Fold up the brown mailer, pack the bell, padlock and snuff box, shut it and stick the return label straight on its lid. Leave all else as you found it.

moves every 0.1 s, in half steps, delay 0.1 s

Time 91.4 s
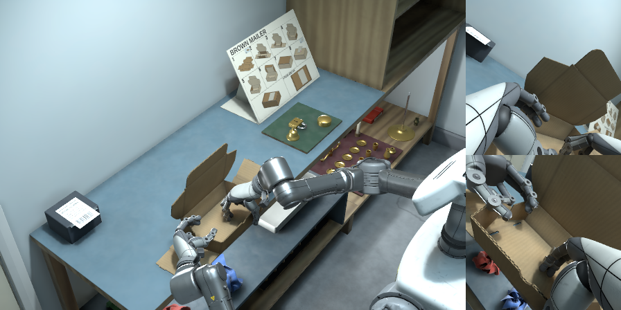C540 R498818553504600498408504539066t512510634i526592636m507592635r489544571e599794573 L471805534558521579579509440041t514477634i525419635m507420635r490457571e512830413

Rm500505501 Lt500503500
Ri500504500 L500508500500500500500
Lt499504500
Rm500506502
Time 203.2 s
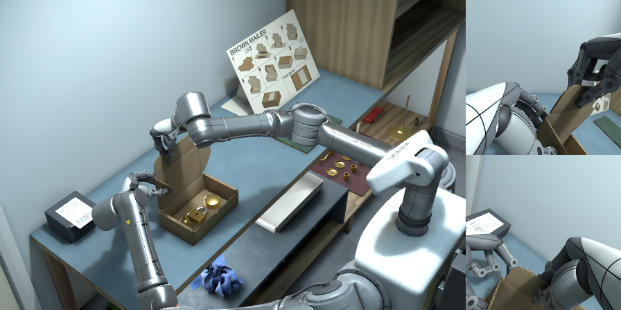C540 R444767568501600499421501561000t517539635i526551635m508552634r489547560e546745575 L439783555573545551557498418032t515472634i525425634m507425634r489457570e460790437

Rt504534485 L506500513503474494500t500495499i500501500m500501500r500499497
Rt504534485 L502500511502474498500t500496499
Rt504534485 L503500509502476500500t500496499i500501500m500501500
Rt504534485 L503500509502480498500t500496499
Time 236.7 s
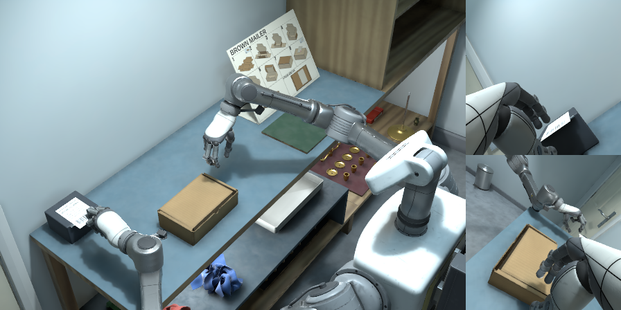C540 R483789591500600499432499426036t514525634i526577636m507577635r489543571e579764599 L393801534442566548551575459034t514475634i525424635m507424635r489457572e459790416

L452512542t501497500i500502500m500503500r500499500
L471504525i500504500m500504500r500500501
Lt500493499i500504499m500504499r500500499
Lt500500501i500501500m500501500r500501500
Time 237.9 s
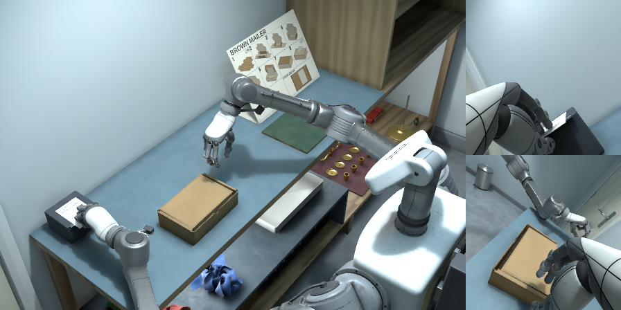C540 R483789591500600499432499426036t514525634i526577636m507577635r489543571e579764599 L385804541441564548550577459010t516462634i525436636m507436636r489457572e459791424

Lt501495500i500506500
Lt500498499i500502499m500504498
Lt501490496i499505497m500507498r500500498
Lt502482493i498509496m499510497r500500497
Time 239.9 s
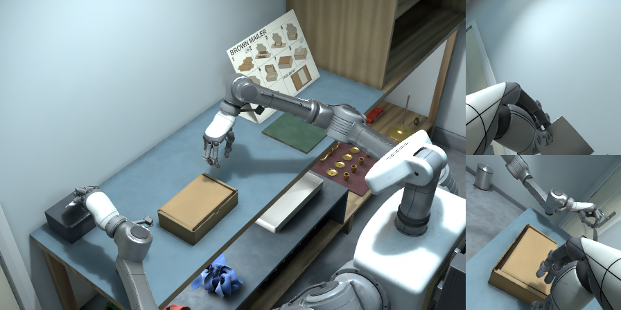C540 R482789591500600499432499426036t514525634i526577636m507577635r489543571e579764599 L386781540430543557533590473000t518454633i525442635m506443634r489453560e460792423

L567500514501500504500t498486494
L600502522501500504500t498486494e515528505
L609500525501500504500t498486494e516528511
L609504525501500504500t498486494e517530517
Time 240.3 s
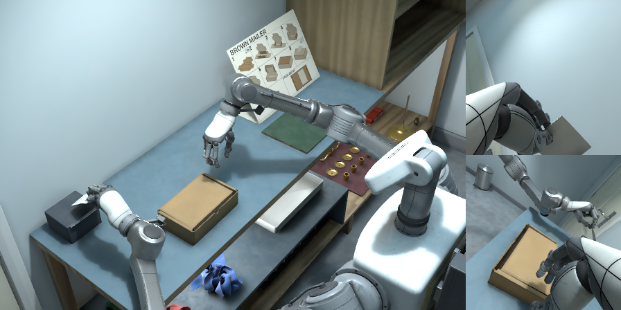C540 R483789591500600499432499426036t514525634i526577636m507577635r489543571e579764599 L400782544429541558531591474000t518454633i525442635m506443634r489453560e462797423

L609504527501500506500t498486494e520532524
L609504525t498486494e523534528
L609504525499500506500t497486494e527534533
L609504525501500506500t497486494e528534537
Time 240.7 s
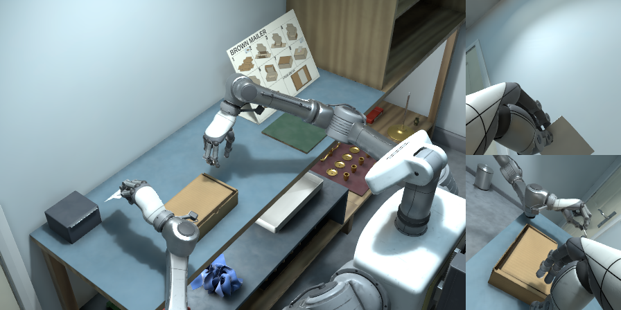C540 R482789591500600499432499426036t514525634i526577636m507577635r489543571e579764599 L422783549428538558528592474000t518454633i525442635m506443634r489453560e467804427

L607504525501498506500t497486494e530532540
L607504525501498504500t497486494e531532544
L607504525501500504500t497486494e534532547
L608504523501500504500t497487494e536532547
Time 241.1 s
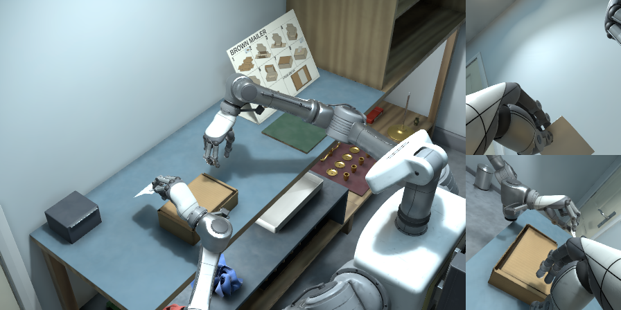C540 R483789591500600499432499426036t514525634i526577636m507577635r489543571e579764599 L444784554426535557525594475000t518454633i525442635m506443634r489453560e474811436

L608504523501500504500t497487494e540530550
L607502525501500504500t496487495e544528552
L607504525499500506500t496486495e546526553
L584504519499500504500t496486495e537518541
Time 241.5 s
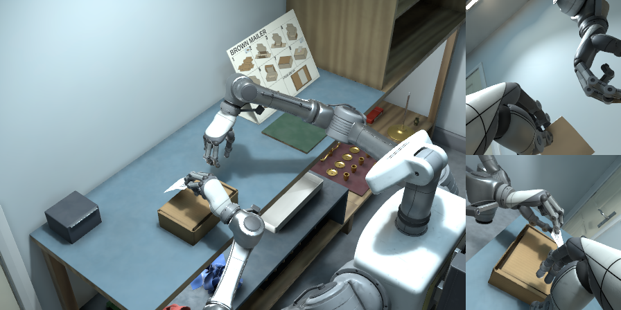C540 R483789591500600499432499426036t514525634i526577636m507577635r489543571e579764599 L467785560425532558522595476000t518454633i525442634m506443634r489453560e483817446

L541500507t496486495
L510498500t496486494m500507497
Lt496486494
Lt496486494
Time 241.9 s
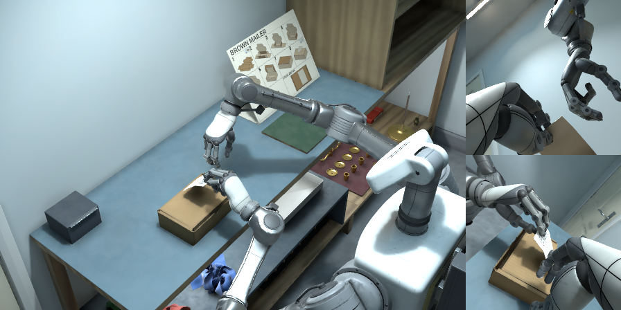C540 R483789591500600499432499426036t514525634i526577636m507577635r489543571e579764599 L475785561424531557521595476000t518454633i525442634m507443634r489453560e485818449

Lt496486494
Lt496486494
L499498496t495486494
Lt495486494
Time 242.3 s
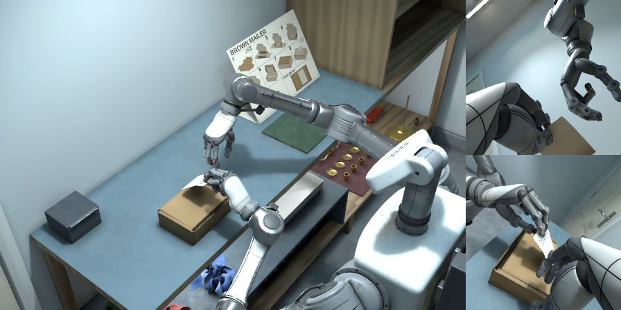C540 R483789591500600499432499426036t514525634i526577636m507577635r489543571e579764599 L475785561424531557521595476000t518454633i525442634m507443634r489453560e485818449

L499498496t495486494
Lt495486494
Lt495486494
L500500498t495486494
L493510505500498500500t495486494
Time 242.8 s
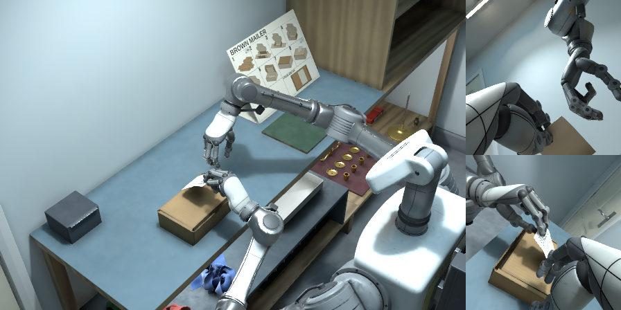C540 R483789591500600499432499426036t514525634i526577636m507577635r489543571e579764599 L474785561424531557521595476000t518454633i525442634m507443634r489453560e485818448

R495498491 L486522508500494502500t495486494
R468496464 L491532507t495486494
R438494434 L500536498t495486494
R423500416 L506536491t494486494m499507496
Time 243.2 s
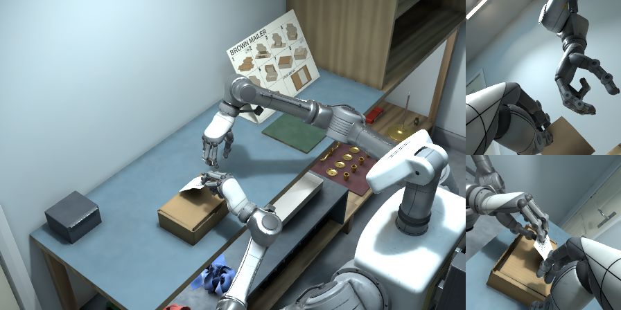C540 R478789587500600499432499426036t514525634i526577636m507577635r489543571e573764596 L473791563422531555520595476000t518454633i525442634m507443634r489453560e487820448

R427516416 L508534489t494486494e506508491
R445550431 L512534492t494486494e505508493
R466578453 L510532492t494486495e506510491
R486578475 L507520495t494486495e505506495
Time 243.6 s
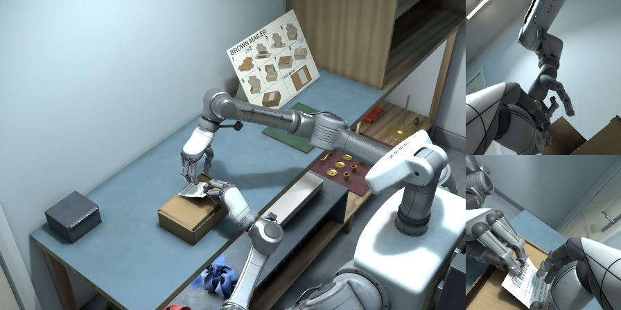C540 R465795572501600499432500426036t514525634i526577636m507577635r489543571e563768588 L474798561423531555521595476000t518454633i525442634m507444634r489453560e488822446

R498556489 L505506497t494486494e502500500
R502526498 Lt494486494
R504520499i499500500 Lt494484493i498508497
R502520500 Lt494483493m499505497
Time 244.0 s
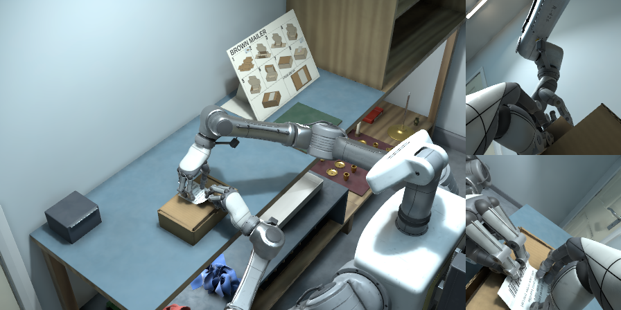C540 R463803570499600499432499426036t514524634i526577635m507577635r489543571e563771587 L475801561423531555521595476000t517457634i525443634m507444634r489453560e489822445

Lt494482493i499507498
Ri499501500 L502490498t495487495i499505498m500504498
L502484500500500498500t498496498i500502499m500501499
Rt500501501m500501501 L504480501499500496500t500499500i499500500m501500500
